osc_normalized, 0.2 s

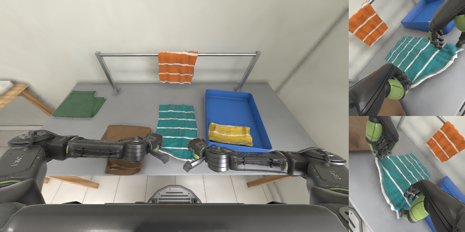R 320 -95 52, 1 1 -100, 94 34 1, 33, tips 15 23 125, 21 71 126, 4 71 125, -13 71 121, -28 74 109. L 340 85 65, -2 1 -100, -94 35 3, 0, tips 15 -48 121, 22 -55 125, 4 -56 124, -12 -52 122, -28 -54 109. Base. Head 0 52. Camera 97 0 651, 61 0 -79, 0 -100 0

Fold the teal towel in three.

[-0.017, 0.005, -0.033, 0.012, -0.009, 0.000, 0.21, 0.000, 0.002, 0.000, 0.000, 0.002, 0.000, 0.000, 0.000, 0.001, 0.000, 0.001, 0.002, 0.003, 0.006, 0.000, 0.000, 0.000, 0.000, 0.000, 0.000, 0.000, 1.00, 0.000, 0.000, 0.000, 0.000, 0.000, 0.000, 0.000, 0.000, 0.000, 0.000, 0.000, 0.000, 0.000, 0.000, 0.000, 0.000, 0.000, 0.000, 0.000, 0.000]
